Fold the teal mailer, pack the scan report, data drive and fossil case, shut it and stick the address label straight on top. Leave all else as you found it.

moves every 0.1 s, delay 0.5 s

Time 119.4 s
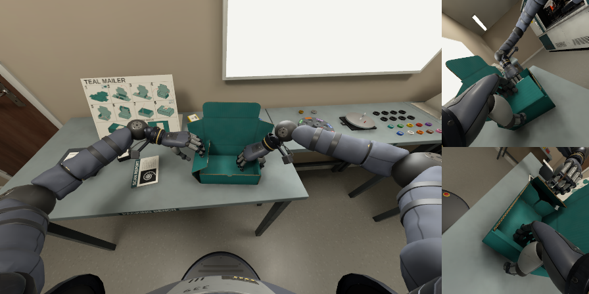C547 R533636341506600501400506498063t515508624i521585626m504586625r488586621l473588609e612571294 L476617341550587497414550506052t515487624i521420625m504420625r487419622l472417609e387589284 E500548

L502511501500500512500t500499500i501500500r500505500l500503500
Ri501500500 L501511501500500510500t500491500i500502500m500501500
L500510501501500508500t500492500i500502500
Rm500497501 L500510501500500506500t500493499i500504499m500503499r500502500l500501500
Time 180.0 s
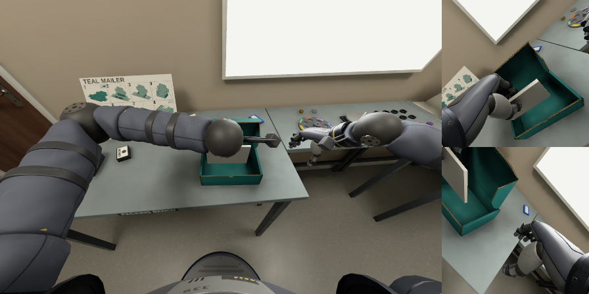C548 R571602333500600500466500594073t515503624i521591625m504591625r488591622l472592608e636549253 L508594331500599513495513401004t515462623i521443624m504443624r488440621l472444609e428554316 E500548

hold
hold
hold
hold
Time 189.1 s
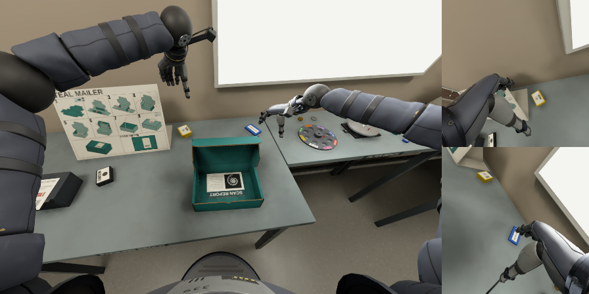C548 R554608374499600501439499579096t515488623i521604625m504605625r488607621l472601604e615547290 L463566382499600501554502416096t515512623i521396625m503394626r487393622l472396602e414528307 E500548

hold
hold
hold
hold
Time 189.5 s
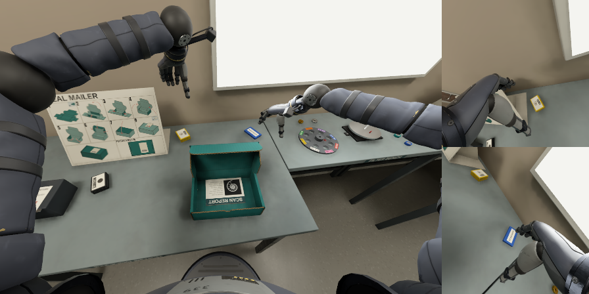C547 R555608375499600502439498579096t515488623i521604625m504605625r488607621l472601604e616547292 L463565382499600502554502416096t515512623i521396625m503394626r487393622l472396602e415528309 E500548

hold
hold
R496501508 L497512504t500496501i500504501m501504500r500504500l500503502
R492502516 L493524507m501505500r500505500
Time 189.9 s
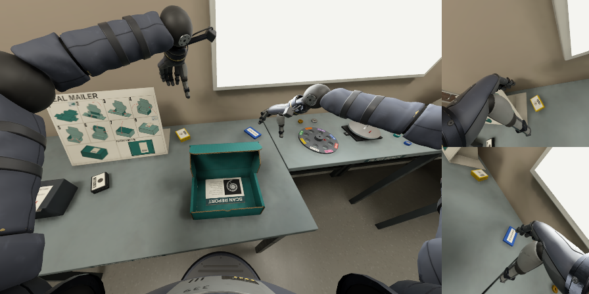C548 R555608374499600501439498579096t515488623i521604625m504605625r488607621l472601604e616547291 L463566382499600501554502416096t515512623i521396625m503394626r487393622l472396602e415528308 E500548

R488503524 L489536511t500496501
R485503529 L486544513t500493501m500499500
R483504533 L485548514t500499501m500501500e494523503
R483505535 L486548514t500496501i500495499e496520502
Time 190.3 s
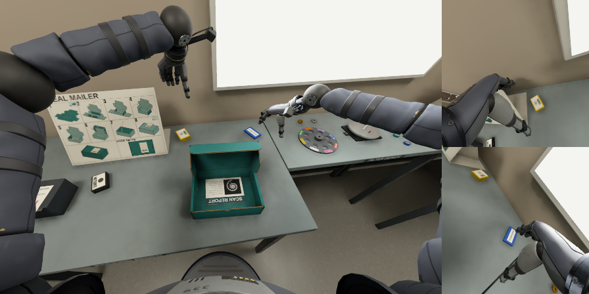C547 R554608376499600502439498579096t515488623i521604625m504605625r488607621l472601604e614547292 L462567383499600502554502416096t515511623i521397625m504395626r487395622l472396603e414529309 E500548

R484510533 L486548514t500503500
R486517528 L486549513
R492526516 L488549512i500498499
R498532505e490515504 L490549510
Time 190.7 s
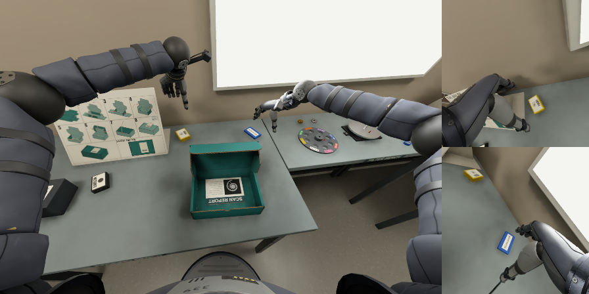C548 R548610388499600501439499579096t515488623i521604625m504605625r488607621l472601604e604550301 L457585388499600501554502416089t515505625i521404627m504398626r488399622l472399604e412538310 E500548

R501533500 L495547505
R501531499 L499544501
R501527499 L500540499e505518501
R500522500 L500535500e506514501
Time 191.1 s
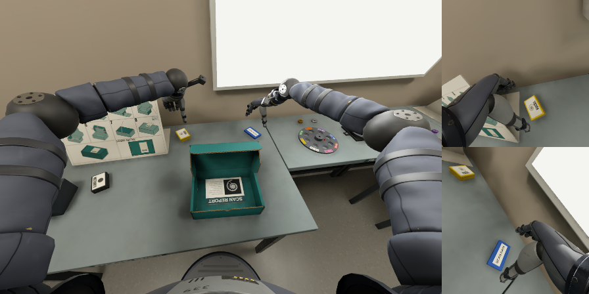C548 R543617399499600501439499579096t515488623i521604625m504605625r488607621l472601604e591557309 L451607394499600501554502416092t515507624i521401626m504399625r488399622l472399604e412549311 E500548

R499517500 L500527500
R499512500 L500519500
R501507500 L500510499
hold
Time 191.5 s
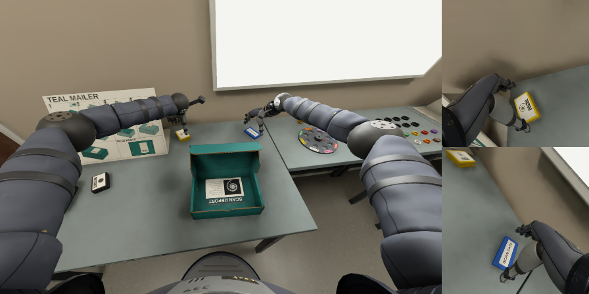C548 R543631399499600501439499579096t515488623i521604625m504605625r488607621l472601604e588564310 L450627395499600501554502416091t515507624i521403627m504399625r488399622l472399604e414559312 E500548

R500500499
Rt500508501i500496500m500495500r500495500l500495502 Lt500496500i500496499m500504500r500503500l500503502
Rt500509501i500495500r500494500l500495503 Li500497499r500504500
Ri500497500m500495500r500494500l500494503 Lt500496500m500505500r500504500l500503502
